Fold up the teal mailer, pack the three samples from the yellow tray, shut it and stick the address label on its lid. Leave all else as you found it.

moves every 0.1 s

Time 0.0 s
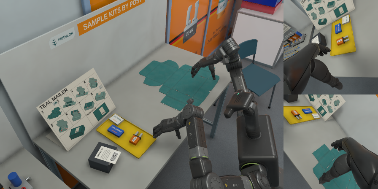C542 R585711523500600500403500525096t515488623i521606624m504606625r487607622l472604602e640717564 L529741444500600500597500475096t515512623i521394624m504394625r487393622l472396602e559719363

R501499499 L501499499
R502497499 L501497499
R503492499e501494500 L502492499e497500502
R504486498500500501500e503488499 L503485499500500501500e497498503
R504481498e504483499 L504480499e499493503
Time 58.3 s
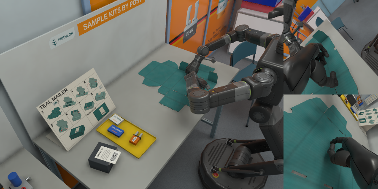C542 R588780607487599505439496421000t533578594i529609622m505540564r490538559l478537555e677710646 L595766550506600507434509425030t516484607i516422608m506456574r490460566l479461560e566699458

Ri498474505 L530505503499484501500
L527509522499481500500
L521510532500482499500e492515529
R505522505 L513509528500484499500
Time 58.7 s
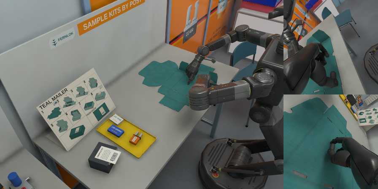C542 R588780607487599505439496421000t533578594i528610621m505540564r490538559l478537555e677710646 L607769555504600507453508412030t516484607i516422608m506456574r490460566l479461560e565698464

L505507519500484499500
L501505513500485500500
L501505512501486500500
Ri499474505 L501505512501486500500
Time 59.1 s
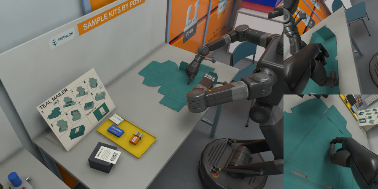C542 R588780607487599505439496421000t533578594i528610621m505540564r490538559l478537555e677710646 L609772561503600508472508404030t516484607i516422608m506456574r490460566l479461560e565706468

L501505511500485500500
L499504507500483501500
L496503503500482503500
Ri499474505 L494503500500481503500
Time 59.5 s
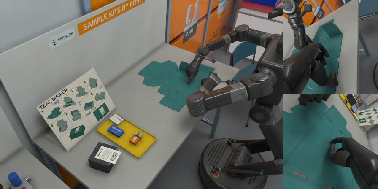C542 R588780607486599505439496421000t533578594i528610621m505540564r490538559l478537555e677710646 L609773564499600508495508401030t516484607i516422608m506456574r490460566l479461560e566715470

L494503500500480503500
L494504500500480503500
L495504501500480503500e504517512
L495504500500480503500e503515515
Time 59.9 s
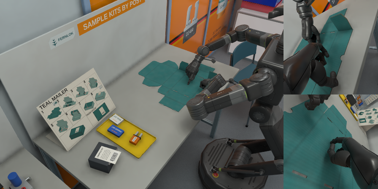C542 R588780607487599505438496421000t533578594i529610621m505540564r490538559l478537555e677710646 L607775564493599508522509403030t516484607i516422608m506456574r490460566l479461560e569723472

L495503500500480503500e504516516
L494503500500481503500
L494503501499481502500
L495504501499480502500
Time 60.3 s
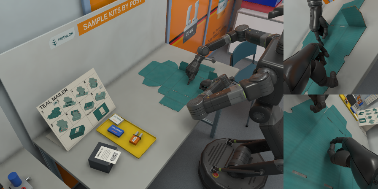C542 R588780607486599505438496421000t533578594i529610621m505540564r490538559l478537555e677710646 L605776563488599506547511413030t516484607i516422608m506456574r490460566l479461560e571730479

L495503501499482503500
Ri499475505 L496502501500489502500
hold
hold
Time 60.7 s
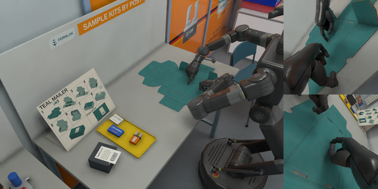C542 R588780607486599505438496421000t533578594i529610621m505540564r490538559l478537555e677710646 L604776563484599503561512422030t516484607i516422608m506456574r490460566l479461560e573734483

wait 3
L499501501
hold
hold
L498501501
Ri499474505
hold
L498487501
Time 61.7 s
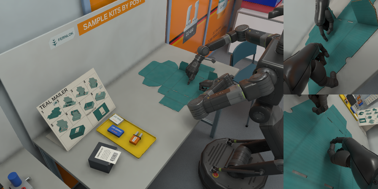C542 R588780607486599505438496421000t533578594i529610621m505540564r490538559l478537555e677710646 L604777563484599503561512422030t516484607i516422608m506456574r490460566l479461560e573734484

L498466501e492485510
L498457502500505500500
L498465501499512499500
L497474499499518498500
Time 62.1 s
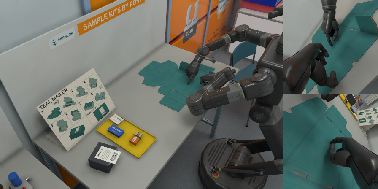C542 R588780607486599505438496421000t533578594i529610621m505540564r490538559l478537555e677710646 L604763564485599504555512417030t516484607i516422608m506456574r490460566l479461560e570727485

L495478498500519498500
Ri499473506 L492480495500519498500
L489482492500520498500
L486487488500520498500
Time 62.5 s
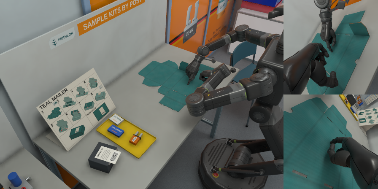C542 R588780607486599505438496421000t533578594i529610621m505540564r490538559l478537555e677710647 L602755562488599507531510405030t516484607i516422608m506456574r490460566l479461560e566717472

L483493486500519497500
L482498484500519497500
L481500484500519498500
L481502484500520498500
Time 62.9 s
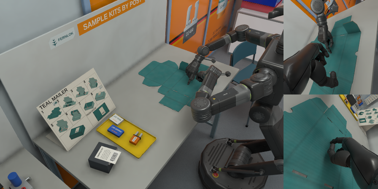C542 R588780607486599505438496421000t533578594i529610622m505540564r490538559l478537555e677710647 L596753555493599509504510401030t516484607i516422608m506456574r490460566l479461560e569709455

L481503485499520498500
Ri500474505 L481504485500519498500e509485479
L481504485500519498500
L481504485500520498500
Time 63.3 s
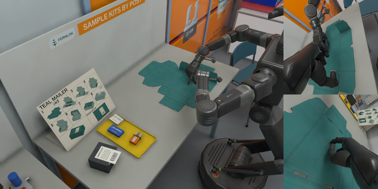C542 R588780607486599505438496421000t533578594i529610622m505540564r490538559l478537555e677710647 L589754549498599510478509403030t516484607i516422608m506456574r490460566l479461560e572703445

L482504486499520498500
L483506486499520498500
L483508486500520498500
Ri499474504 L485512488500520498500
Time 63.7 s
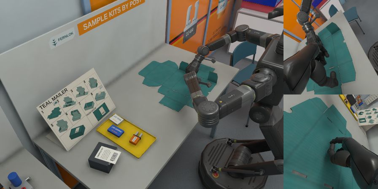C542 R588780607486599505438496421000t533578594i529610622m505540564r490538559l478537555e677710647 L582756543503599510452510413030t516484607i516422608m506456574r490460566l479461560e573703443

L486515490500520498500
L490524493499516498500
L493535496499511499500
Ri499474505 L496541498e498512508
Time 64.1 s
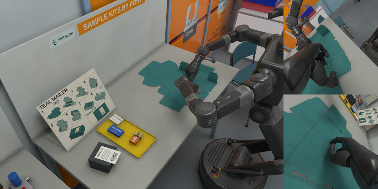C542 R588780607487599505438496421000t533578594i529609621m505540564r490538559l478537555e677710647 L578766539508599508434511425030t516484607i516422608m506456574r490460566l479461560e572708446

L498538500500502500500
L499526501
Ri498474505 L500513501
hold
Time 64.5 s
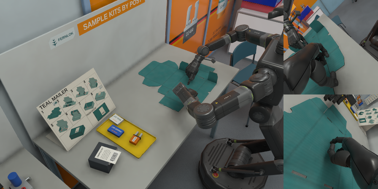C542 R588780607487599505438496421000t533578594i529609621m505540564r490538559l478537555e677710647 L578777539508599508433511427030t516484607i516422608m506456574r490460566l479461560e572711448

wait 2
Ri499473505
hold
L499500502
Ri499473506
hold
L498500502
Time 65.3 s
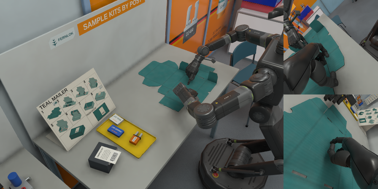C542 R588780607487599505438496421000t533578594i529610622m505540564r490538559l478537555e677710647 L578777539508599508433511427030t516484607i516422608m506456574r490460566l479461560e572711448

Ri499474505
hold
L500502502
L502510502500499500500
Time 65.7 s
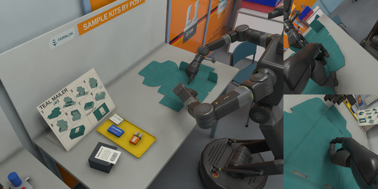C542 R588780607487599505438496421000t533578594i529610622m505540564r490538559l478537555e677710647 L577777539508599508433511427030t516484607i516422608m506456574r490460566l479461560e572711448

L503518503500498500500
L501519502
L500514503
L501508505
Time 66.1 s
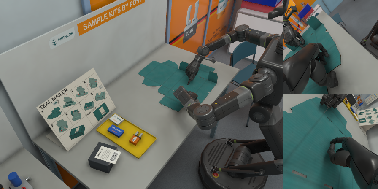C542 R588780607486599505438496421000t533578594i529609622m505540564r490538559l478537555e677710647 L578783540507599508434511425030t516484607i516422608m506456574r490460566l479461560e572714449

L504505508
L506505512
L507503512
L506499510
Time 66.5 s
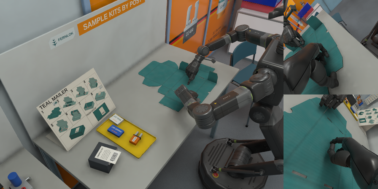C542 R588780607486599506438496421000t533578594i529609622m505540564r490538559l478537555e677710646 L580783542506600508435510425032t517486607i516422608m506456574r490460566l479461560e572714451

Ri499475504 L506495509
Ri499476504 L506489509t499496499
L505484509t499494498
Ri499478504 L503484508t498494497e497492502
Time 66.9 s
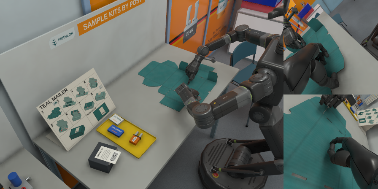C542 R588780607486599505438496421000t533578594i529607622m505540564r490538559l478537555e677710647 L581779543507599508435510425034t518488609i516422608m506456574r490460566l479461560e571714451

L504485508t497493497
Ri499478504 L507483512t497492496
Ri499479504 L510480517t496492496
L512480521
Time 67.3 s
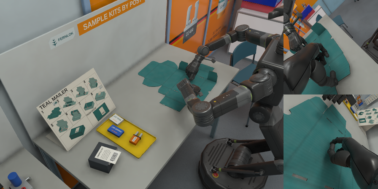C542 R588780607486599505438496421000t533578594i528607622m505540564r490538559l478537555e677710647 L584773547507599508434511425027t515481606i516422608m506456574r490460566l479461560e570711453

Ri500479504 L510482519t500502501
Ri500479505 L511485520t501504502
L512490521
Ri501479505 L513499522t501502501
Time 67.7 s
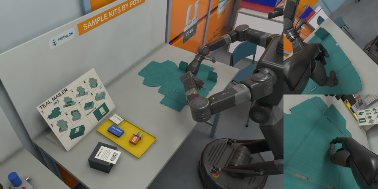C542 R588780608486599505438496421000t533578594i528609622m505540564r490538559l478537555e677710647 L589766554507599508434511425029t515483607i516422608m506456574r490460566l479461560e568710459

Ri501480505 L513508523
L514512525e494506524
L515513526e495506526
L514517524e497509525
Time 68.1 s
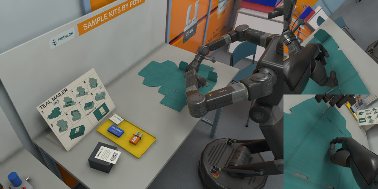C542 R588780608486599505438496421000t533578594i528609622m505540564r490538559l478537555e677710647 L596770564507599508434511425029t516484607i516422608m506456574r490460566l479461560e566713468

L512523521e499513523
L509527515e501515518
Ri500480504 L505522509e502513511
L496496497e500498496
